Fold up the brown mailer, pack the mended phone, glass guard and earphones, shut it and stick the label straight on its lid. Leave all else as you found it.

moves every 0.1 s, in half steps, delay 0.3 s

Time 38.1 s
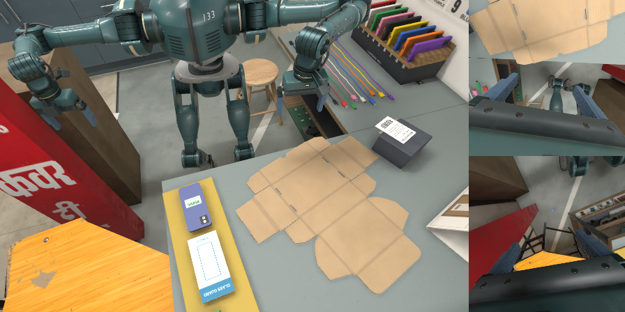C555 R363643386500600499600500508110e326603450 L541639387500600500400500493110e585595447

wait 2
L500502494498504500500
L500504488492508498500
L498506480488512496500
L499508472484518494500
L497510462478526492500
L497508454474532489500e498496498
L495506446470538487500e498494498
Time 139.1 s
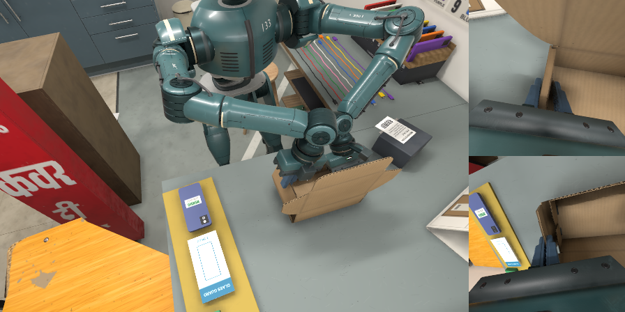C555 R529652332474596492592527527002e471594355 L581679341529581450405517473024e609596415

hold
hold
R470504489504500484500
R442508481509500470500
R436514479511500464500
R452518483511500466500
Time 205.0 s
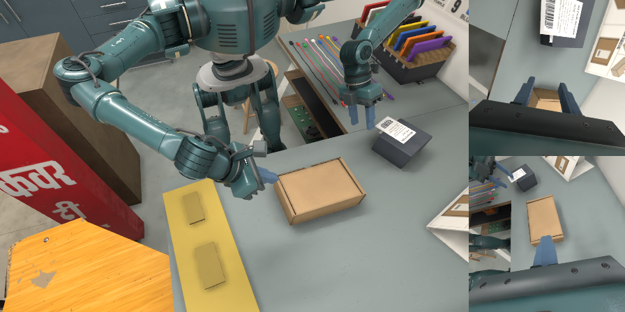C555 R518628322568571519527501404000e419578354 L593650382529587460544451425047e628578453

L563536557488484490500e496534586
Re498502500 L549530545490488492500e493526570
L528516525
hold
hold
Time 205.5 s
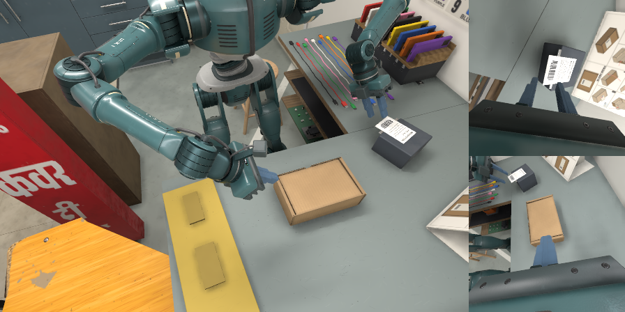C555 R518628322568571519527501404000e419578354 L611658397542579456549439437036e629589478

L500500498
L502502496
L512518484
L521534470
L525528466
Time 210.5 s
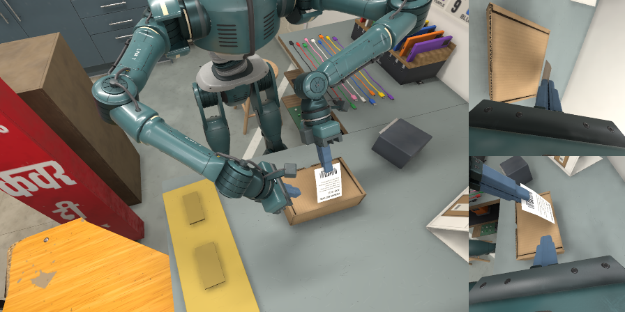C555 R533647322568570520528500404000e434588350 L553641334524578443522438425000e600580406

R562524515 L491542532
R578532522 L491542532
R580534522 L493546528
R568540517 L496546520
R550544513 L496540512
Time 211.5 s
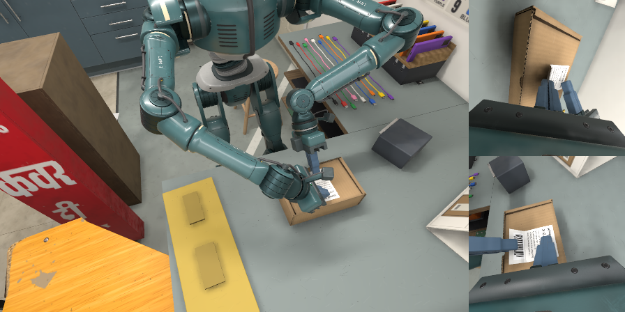C555 R555662328568570520528500404000e455598350 L550660343524578442522438425006e601591406

R498508500 L509456536500500500506
L543462545e547466543
R498506502500500502510 L581478548500500500506
R496492514 L599486548
R491480528500500502512 L597488546500500500504
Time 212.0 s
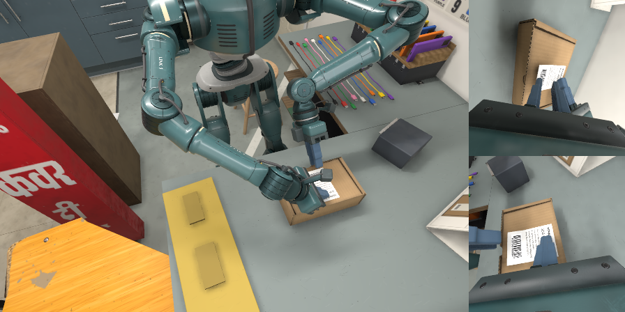C555 R555662328569570520528499404000e455598350 L554653350524578443522438424019e606586411

R487482538 L583488540
R485500542 L569492533
R491518526 L540496519
R498524510
R500518500
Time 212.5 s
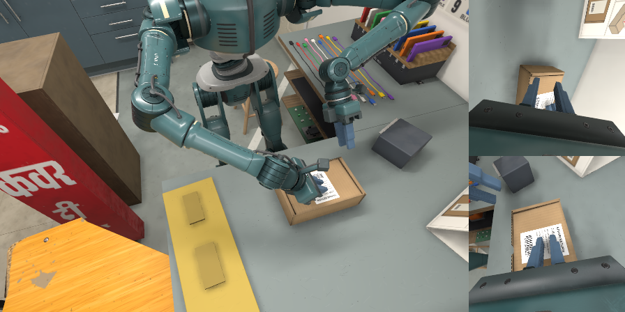C555 R553660335568570519528499404013e450594349 L577650362523578442522438425029e622583434

R498504502
R496490516
R489476532
R487480540
R487504542
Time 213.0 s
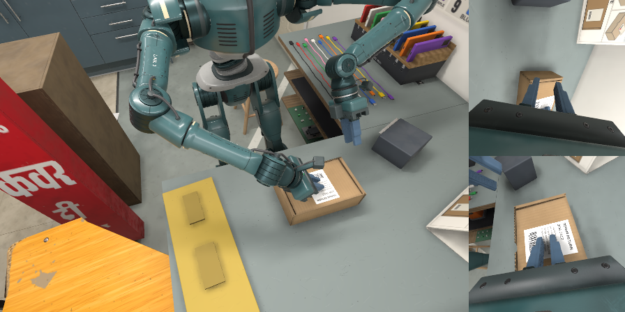C555 R552662338568570520528500404013e449594349 L578650362523578443522438425029e623583436

R493522528
R498524510e504508500
R500518502e508508500 Le498492498
hold
hold
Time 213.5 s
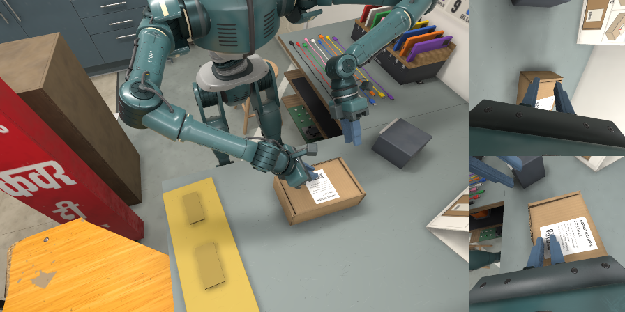C555 R550663345568570519528499404013e446591349 L578650362524578443522438425029e623584436

hold
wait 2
R478478492500500502512
R456452483500500504519
R433452471498500508500 L500498500
R415478464496498514513
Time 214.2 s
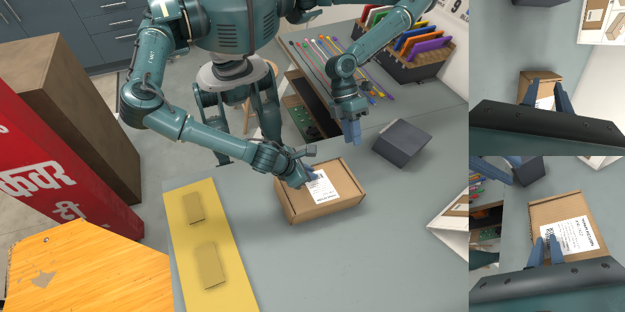C555 R550663345568570520528499404013e445590349 L578649362524578443522438425029e623582435

R405494458496498516500
R405498458496500516506e446474511
R407498458496500516500e448478513
R407498458496500516506e454480513
R405498456496500516500
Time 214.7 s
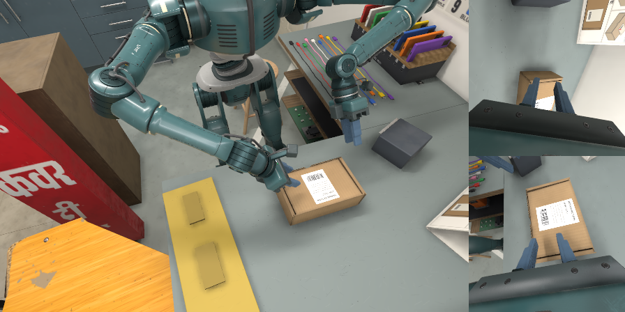C555 R529655336561577517528499404042e429581351 L578649362524578443522438425029e623582436

R403498456496500516506
R405498458496500516500
R411498460498500516504
R421498464498500514500
R437500471498498510500
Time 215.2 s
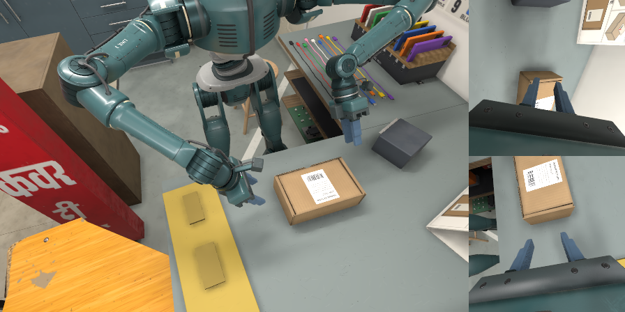C555 R503655325549586514528499404056e416577355 L578649362524578443522438425029e623582435

R464500483498500506500
hold
hold
hold
hold
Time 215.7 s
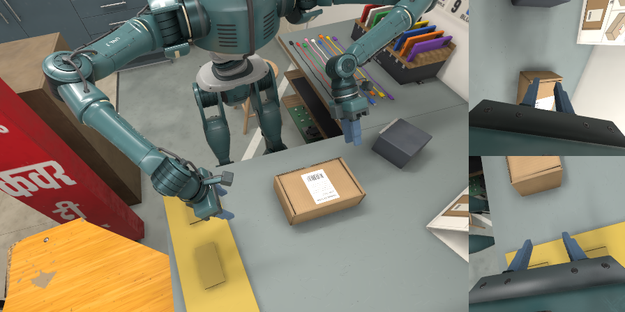C555 R487654318542590512528500404060e411577357 L578649362524578443522438425029e623582435

R500500500
hold
hold
hold
hold
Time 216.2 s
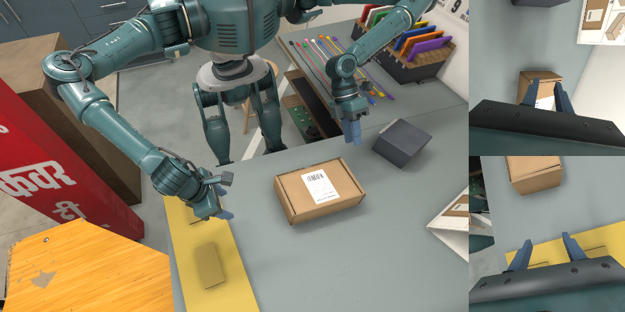C555 R488654318541590512528500404060e411577357 L578649362524578443522438425029e623582435

hold
hold
hold
hold
hold
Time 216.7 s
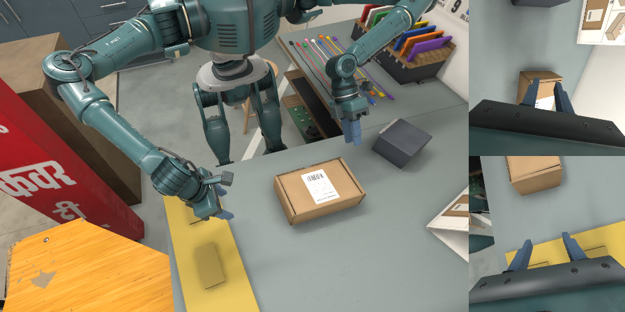C555 R488654318541590512528500404060e411577357 L578649362524578443522438425029e623582435

done
